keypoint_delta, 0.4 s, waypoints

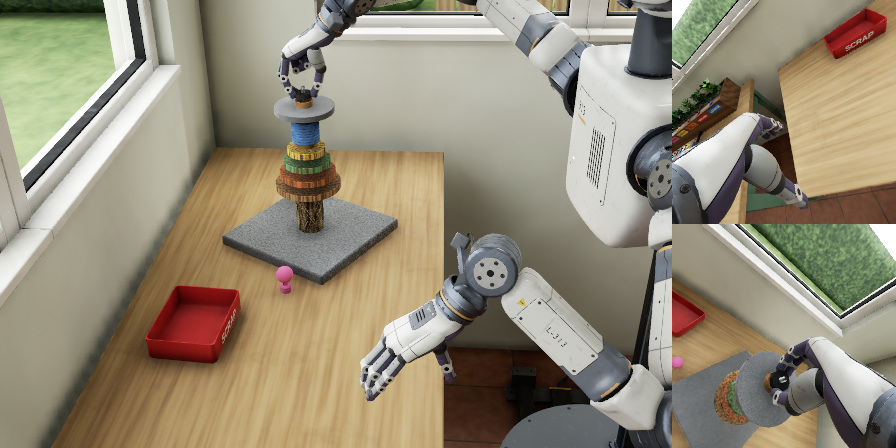R -85 614 1553, 1 100 0, -98 1 17, 25, tips 15 26 124, 23 66 125, 6 67 124, -10 43 56, -22 42 51. L 81 796 896, 0 100 0, 100 0 10, 96, tips 15 12 123, 21 -106 124, 4 -106 125, -13 -107 122, -28 -104 102. Base. Camera 958, -2 51 86, 100 3 0

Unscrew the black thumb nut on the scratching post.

R499500501479499525520499473t500516496i500494498m500494498r500500500l500500500 L499500500501501499501501499 B500500500
